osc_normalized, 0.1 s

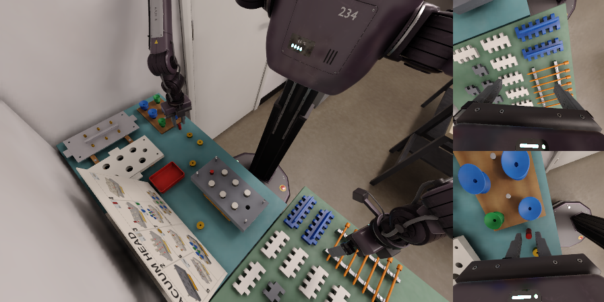R 256 -385 44, 0 0 -100, -91 42 0, 28. L 401 329 182, 0 0 -100, -82 57 0, 110. Base. Camera 690 57 740, -51 -23 -83, -53 84 9

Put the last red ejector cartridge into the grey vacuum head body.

[-0.001, 0.001, -0.020, 0.000, 0.000, 0.000, 0.48, 0.000, 0.000, 0.000, 0.000, 0.000, 0.000, -1.00, 0.000, 0.000, 0.000]
